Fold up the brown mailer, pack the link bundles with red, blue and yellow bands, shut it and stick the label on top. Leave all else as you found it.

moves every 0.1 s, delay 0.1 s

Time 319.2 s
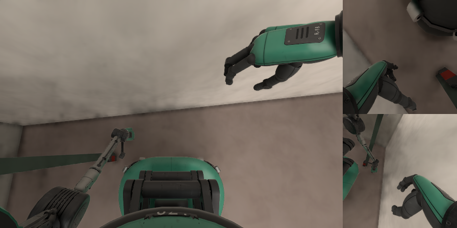C574 R542565287500600500406500534048t515515624i523578625m507578625r490540566l478539559e628521225 L420707269428569502431429484073t520513623i515394623m506456580r490459580l478459577e431593212 E500546

Lm500500498r500501493l501500490
Lm500500499r500500496
hold
Ll500500499
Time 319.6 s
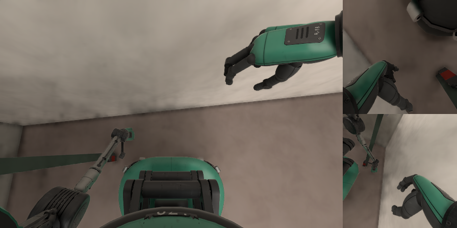C574 R542565287500600500406500534048t515515624i523578625m507578625r490540566l478539559e628521225 L420707269428569502431429484070t515512623i515398625m506456575r490460567l479461560e431593212 E500546

hold
L500500499500498499500
L500500498501494499500
L501500497501490499500e499500499
L502500496502487499500
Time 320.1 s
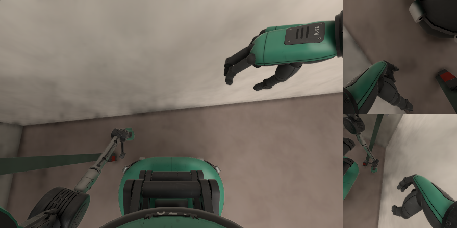C574 R542565287500600500406500534048t515515624i523578625m507578625r490540566l478539559e628521225 L420707268429570499432430479070t515512623i515398625m506456574r490460567l479461560e432593212 E500546

L502500495502484498500e498499499
L504501494503481498500e499499498
L504501494504477498500e498499499
L505501492504474497500e499500497
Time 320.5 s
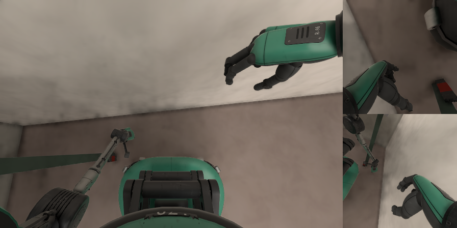C574 R542565287500600500406500534048t515515624i523578625m507578625r490540566l478539559e628521225 L422708266432572484437433461070t515512623i515398625m506456574r490460567l479461560e431593211 E500546

L505500493504471497500e499499497
L507501493504469497500e499500497
L508501494505466496500e499500497
L508501494506464496500e499499496
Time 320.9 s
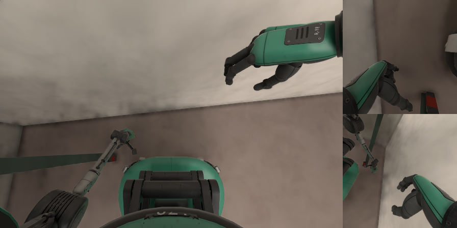C574 R542565287500600500406500534048t515515624i523578625m507578625r490540566l478539559e628521225 L425708262447576463457438435070t515512623i515398625m506456574r490460567l479461560e431593210 E500546

L508500495506462496500e499499496
L509501495505461496500e499499496
L508501497505460496500e499500496
L508500500506459496500e499499496
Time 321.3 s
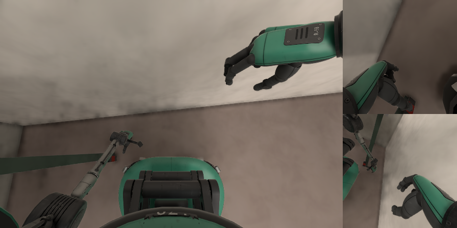C574 R542566287500600500406500534048t515515624i523578625m507578625r490540566l478539559e628521225 L430709259480583448500446416070t515512623i515397625m506456574r490460567l479461560e430593208 E500546

L508499501506459497500e498499496
L507499501506459497500e498499496
L505500501506459497500e499499495
L503499503506460497500e499499496
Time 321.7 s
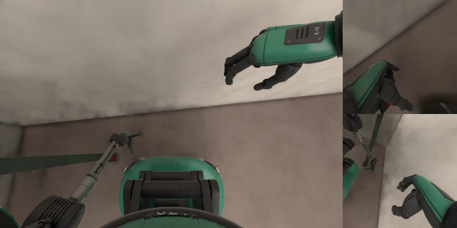C574 R542566287500600500406500534048t515515624i523578625m507578625r490540566l478539559e628521225 L434709260513587453545453424070t515512623i515397625m506456574r490460567l479461560e430592206 E500546

L503499504506461497500e499499496
L502499504506463497500e499499496
L501499503505464497500e499499496
L499498504505466497500e499499497
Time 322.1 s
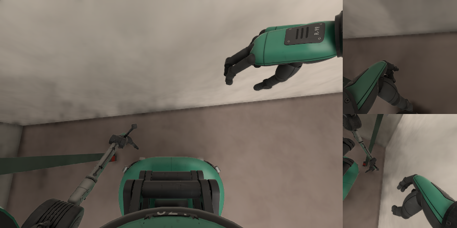C574 R542566287500600500406500534048t515515624i523578625m507578625r490540566l478539559e628521225 L435709262537589474576455453070t515512623i515397625m506456574r490460567l479461560e429592205 E500546

L498499503505469497500e499499497
L498499503504472498500e499499497
L498499502503474498500e499500498
L498498502503477499500e499499498
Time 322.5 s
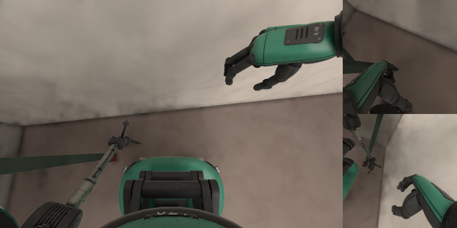C574 R542565287500600500406500534048t515515624i523578625m507578625r490540566l478539559e628521225 L435709264546589497588455485070t515512623i515397625m506456574r490460567l479461560e429592203 E500546

L497498502503481499500
L498499501503485499500e500499498
L498500500502488499500
L498499500501492499500
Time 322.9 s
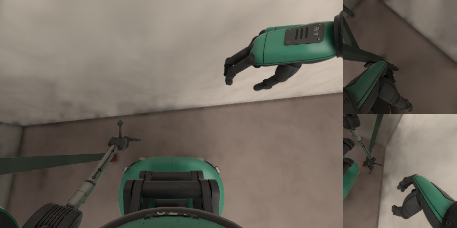C574 R542566287500600500406500534048t515515624i523578625m507578625r490540566l478539559e628521225 L434708265546588511589454504071t515512623i515397625m506456574r490460567l479461560e429592203 E500546

L500499501501495499500e498500500
L500500501500498500500
L499500500
hold
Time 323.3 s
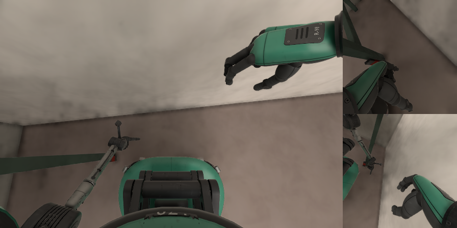C574 R542566287500600500406500534048t515515624i523578625m507578625r490540566l478539559e628521225 L434708266546588514588453507071t515512623i515397624m506456574r490460567l479461560e429592203 E500546

hold
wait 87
L495499492500500501500t500491502i500503501
L489499484500500502500t500486501i500509501
L485499479500500503500t500484501i500512501
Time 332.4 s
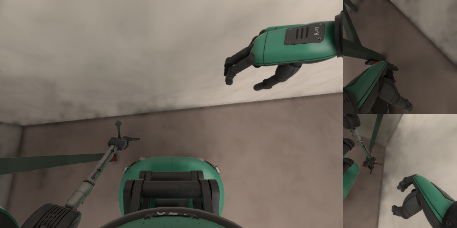C574 R542566287500600500406500534048t515515624i523578625m507578625r490540566l478539559e628521225 L433708265545588513588454507069t515510623i515397625m506456574r490460567l479461560e428591202 E500546

L485499479500500503500t500488500i500509500
L485499479500500503500t500488500i500505498
L485498479500499503500t500487500i500507499
L485498480500499503500t500488500i500510500
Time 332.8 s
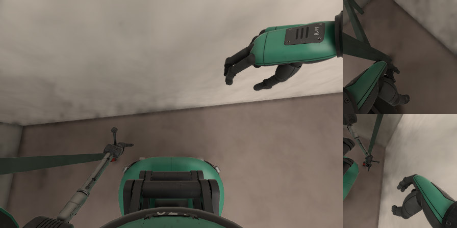C574 R542566287500600500406500534048t515515624i523578625m507578625r490540566l478539559e628521225 L427708256542590513590457507043t515492624i515411626m506456574r490460567l479461560e426589196 E500546

L485499479499500503500t500490500i500512500
L486499479500500503500t500499500i500512500
L487499478500500503500t500499500i500505500
L489499477501499503500t500498500i500505500e496493487
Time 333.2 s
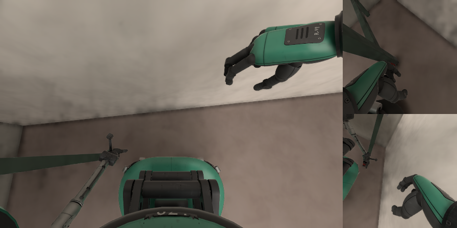C574 R542566287500600500406500534048t515515624i523578625m507578625r490540566l478539559e628521225 L421707248538592513592461508024t515480625i515424626m506456574r490460567l479461560e424587190 E500546

L490499477501499503500t500492499i500508499m500500499r500500499l500500499
L493499476502500504500t500499500i500502500m501500500l500501500
L494500476502500504500t500493499i500507499l500500499
L492500479503499504500t500502500i500498500m500500501l500500501
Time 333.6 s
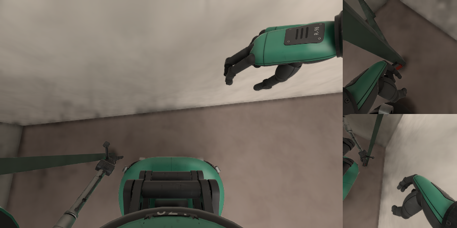C574 R542566287500600500406500534048t515515624i523578625m507578625r490540566l478539559e628521225 L416707237532593515594466508018t515476624i515430625m507457574r490460566l479461559e425583183 E500546

L489501483503498505500
L485501488503497505500
L481502492503497505500
L477503496503496506500
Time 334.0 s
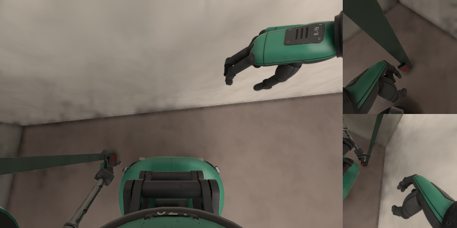C574 R542566287500600500406500534048t515515624i523578625m507578625r490540566l478539559e628521225 L412708231527595519595471509019t515477624i516429625m506457575r490460566l479461560e427582181 E500546

L477503498504496506500e503504505
L476503499504496506500e502504506
L476502499503496506500e502504506
L486502499
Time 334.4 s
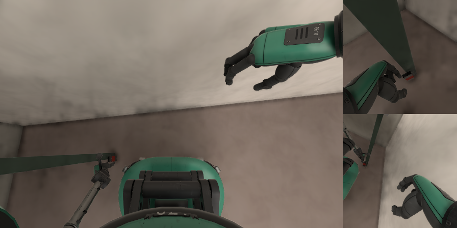C574 R542566287500600500406500534048t515515624i523578625m507578625r490540566l478539559e628521225 L401709230517595526597479513020t515477624i516429625m506457575r490460566l479461560e428584183 E500546

L494500499
hold
hold
L500505502t500498500i499502500
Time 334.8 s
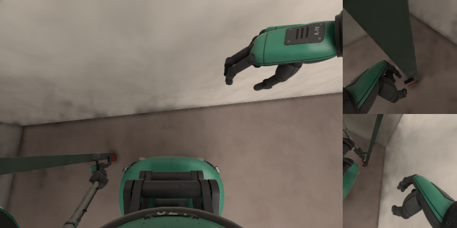C574 R542565287500600500406500534048t515515624i523578625m507578625r490540566l478539559e628521225 L398709230514595527597481515020t515477624i516429625m506457575r490460566l479461560e428584183 E500546

L499509504t500497500i500502500l500500499
L499512505501500500500t501487497i501513497m500500498r500499498l500500498
L499511504t500499500i500501500m500500499r499500500l500500499
L499511503t501490498i501510498m500500499r500500499l500500499
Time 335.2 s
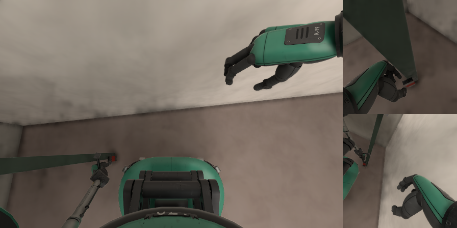C574 R542566287500600500406500534048t515515624i523578625m507578625r490540566l478539559e628521225 L397713231514595527597481515008t516470623i516436624m506457573r490460565l479461559e430587188 E500546

L498509503t499504502i499496502m500500501r500500501l500500501
L500509503t500495499i500506499m500500499r500499500l501500500
L500508502t499506501i499495501m500500501r500500501l500500501
L500507502
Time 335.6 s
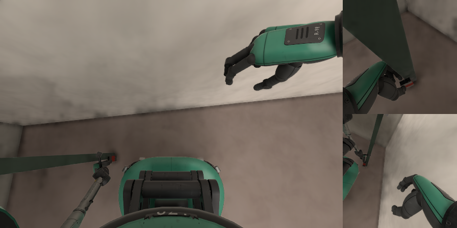C574 R542566287500600500406500534048t515515624i523578625m507578625r490540566l478539559e628521225 L397716233514595528597481515008t515469624i515437625m506457573r490460565l479461559e431589193 E500546

L500506502
L500504501
hold
hold
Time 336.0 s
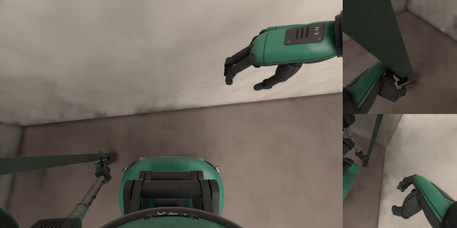C574 R542566287500600500406500534048t515515624i523578625m507578625r490540566l478539559e628521225 L397719233514595528597481515014t515474624i515433625m506457574r490460566l478461560e431591197 E500546

Ll501500500
Lt500498500i500502500
L500500501t500496500i500504500
Lt500496500i500505500
Lt500496500i500505500
Lt500497500i500505500
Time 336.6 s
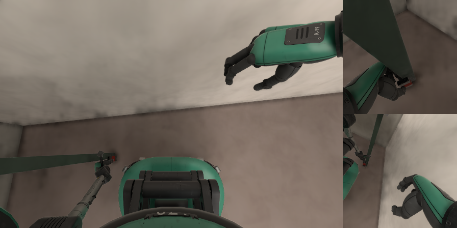C574 R542566287500600500406500534048t515515624i523578625m507578625r490540566l478539559e628521225 L397719234514595527597482515008t515470624i515437625m506457574r490460566l479461560e431591197 E500546

L500499501t500497500i500505500
Lt500497500i501505500
Lt501500500i500502499
L500500500t501488496i502513495m500500498r500500499l500500499
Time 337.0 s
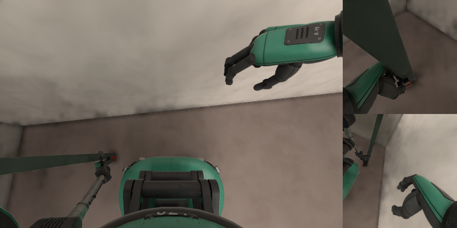C574 R542566287500600500406500534048t515515624i523578625m507578625r490540566l478539559e628521225 L397719234514595527597482515004t515468624i516441626m506457574r490460566l479461560e431591197 E500546

Lt503476491i505524489m500500497r500500497l500500497
Lt504468485i506530484m500500497
Lm500500497r500500497l501500497
Lt504469486i506530484m500500497r500500497
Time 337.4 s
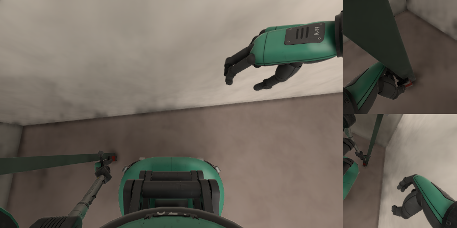C574 R542565287500600500406500534048t515515624i523578625m507578625r490540566l478539559e628521225 L397719234514595527597482515001t515466624i516443625m506457571r490460563l479461557e431591197 E500546

Lm500500497r500500497l501499498
L501498500m500500497r500500497l500500498
L502496500
L503495499m500500497r500499497l500500498
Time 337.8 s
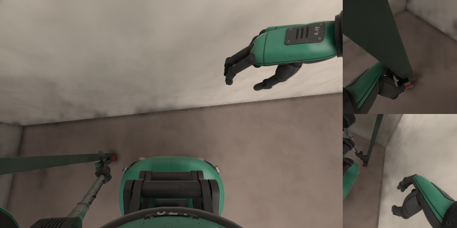C574 R542565287500600500406500534048t515515624i523578625m507578625r490540566l478539559e628521225 L397718234514595527597481515000t514465623i516443625m507456567r491460559l479461554e431590196 E500546

L503495499
L505494498t506470486m500500497l500499498
L506494498
L507493497m500499498r499499499l500499499
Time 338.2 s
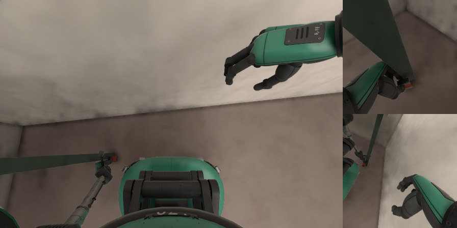C574 R542565287500600500406500534048t515515624i523578625m507578625r490540566l478539559e628521225 L399717233514595527597481515000t514465623i516443625m507456564r491459557l479460552e432589193 E500546

L506492498
L507492497
L507494498r500498499l500499499
L505496498
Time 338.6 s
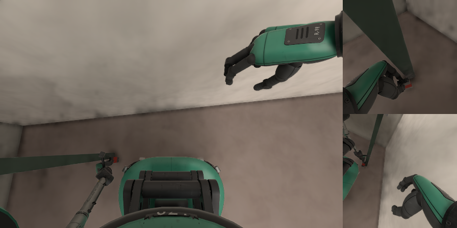C574 R542566287500600500406500534048t515515624i523578625m507578625r490540566l478539559e628521225 L402714232514595527597482515001t514465623i516443625m507455563r490458556l478459551e433588188 E500546

hold
hold
hold
B499498501
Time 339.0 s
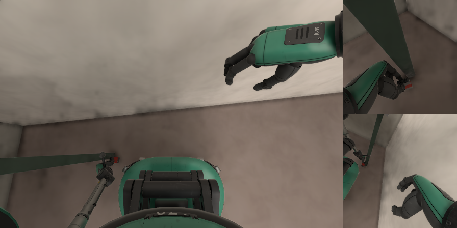C574 R542566287500600500406500534048t515515624i523578625m507578625r490540566l478539559e628521225 L403714232514595527597481515001t514465623i516443625m507455563r490457556l478458550e433588188 E500546

B496492502
B492483505
B488474507
B484466510
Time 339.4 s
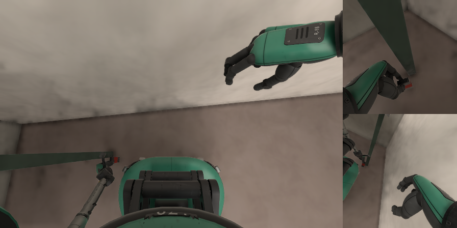C574 R542565287500600500406500534048t515515624i523578625m507578625r490540566l478539559e628521225 L403714232514595527597481515001t514465623i516443625m507455563r490457556l478458550e432588189 E500546

B480459511
B478453513
B476449514
B475446515
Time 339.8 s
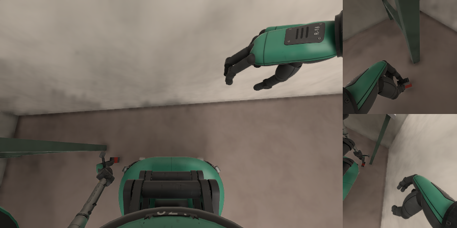C574 R542565287500600500406500534048t515515624i523578625m507578625r490540566l478539559e626521226 L403714232514595527597481515001t514465623i516443625m507455563r490457556l478458550e431588190 E500546

B475446515
Lt507470486 B475446515
B476449515
B478453514
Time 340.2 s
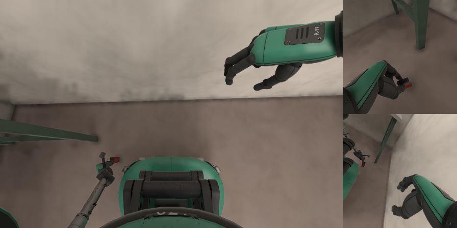C574 R542566287500600500406500534048t515515624i523578625m507578625r490540566l478539559e628521225 L403714232514595527597481515001t515465623i516443625m507455563r490457556l478458550e433588188 E500546

B481458512
B483465509
B487473507
B491482505
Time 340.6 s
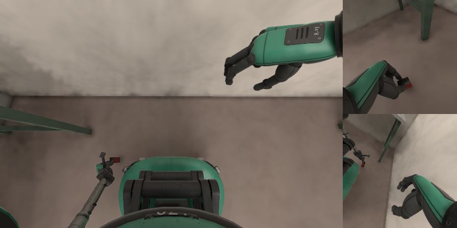C574 R542566287500600500406499534048t515515624i523578625m507578625r490540566l478539559e627521226 L402714232514595527597482515001t516465623i516443625m507455563r490457556l478458550e431588189 E500546

B496490503
hold
hold
hold
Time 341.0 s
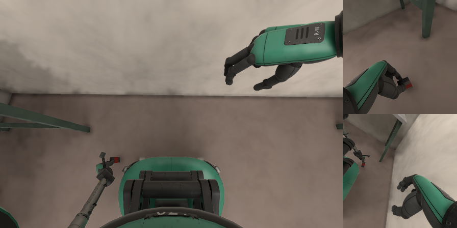C574 R542566287500600500406500534048t515515624i523578625m507578625r490540566l478539559e628521225 L403714232514595527597481515001t516465623i516443625m507455563r490457556l478458550e433588188 E500546

hold
hold
L499484508497504499500
L498469517493508498500
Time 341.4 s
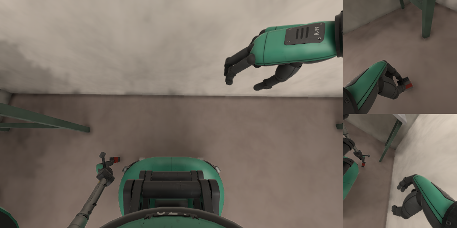C574 R542566287500600500406500534048t515515624i523578625m507578625r490540566l478539559e628521225 L402712233515596526597481514001t516465623i516443625m507455563r490457556l478458550e432587186 E500546

L499460522491511497500
L501461521491511496500e467482487
L502463520492512496500e467484493
L502465520493512497500e470486497
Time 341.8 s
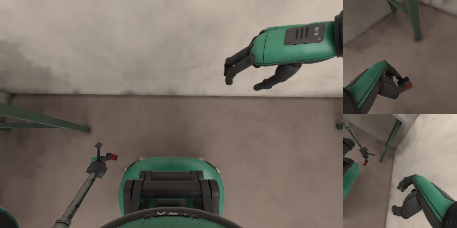C574 R542566287500600500406500534048t515515624i523578625m507578625r490540566l478539559e628521225 L403697241522597510597478501001t517465623i516443625m507455563r490457556l478458550e420580180 E500546

L502467520494513497500e473488500
L503468521495513498500e475488503
L505471521497514499500t503471486i506531483
L506474520498515499500
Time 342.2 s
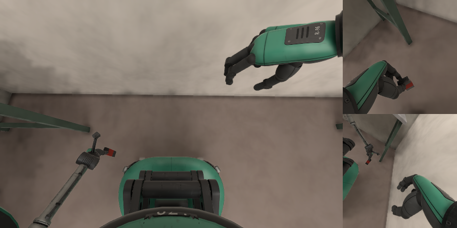C574 R542566287500600500406500534048t515515624i523578625m507578625r490540566l478539559e628521225 L405684249525597499596475485001t517465623i516443625m507455563r490457556l478458550e411575181 E500546

L506477518499516500500
L506478520501517500500
L508479519502517501500
L508479520502517501500
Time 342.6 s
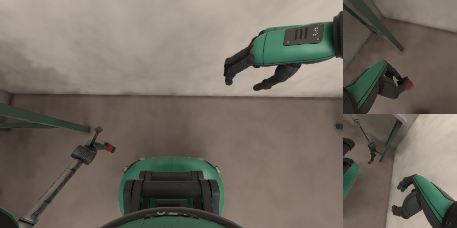C574 R542566287500600500406500534048t515515624i523578625m507578625r490540566l478539559e628521225 L408677255524597493590475465001t517465623i516443625m507455563r490457556l478458550e406573182 E500546

L509480519502517501500
L508480520502517500500e481491511
L508480519502517500500e481490512
L508479519502517501500e482490513
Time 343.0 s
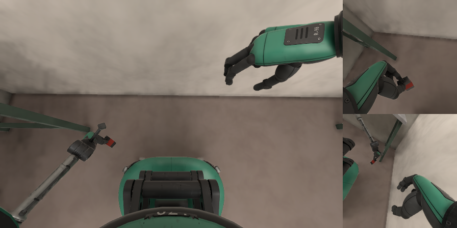C574 R542565287500600500406500534048t515515624i523578625m507578625r490540566l478539559e628521225 L412668264520597490578477442001t517465623i516443625m507455563r490457556l478458550e397568186 E500546

L509479519502517501500
L508480519501517501500
L508480519501517501500
L508480519502517501500
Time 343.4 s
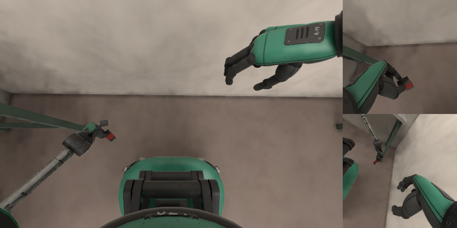C574 R542566287500600500406500534048t515515624i523578625m507578625r490540566l478539559e628521225 L415661270516598487564480426001t517465623i516443625m507455563r490457556l478458550e393565190 E500546

L509480519502518501500
L508480518502518501500
L508479519502517500500
L509480518502517500500t502471487
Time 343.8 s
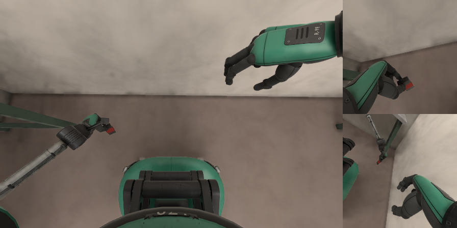C574 R542566287500600500406500534048t515515624i523578625m507578625r490540566l478539559e628521225 L418653278511598486544483412001t517465623i516443625m507455563r490457556l478458550e387561196 E500546

L509480519502517501500
L508480519502517501500
L508479519502517501500
L509479518501517501500
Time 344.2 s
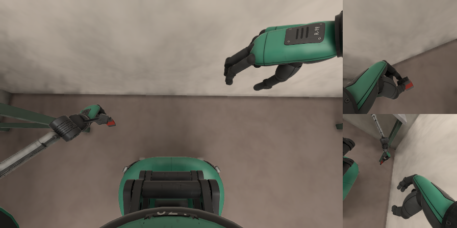C574 R542566287500600500406500534048t515515624i523578625m507578625r490540566l478539559e628521225 L421645286506599486522485404001t516465623i516443625m507455563r490457556l478458550e382556203 E500546

L509479519502517501500
L509480519502517501500
L509480518502517501500
L508479518502517501500
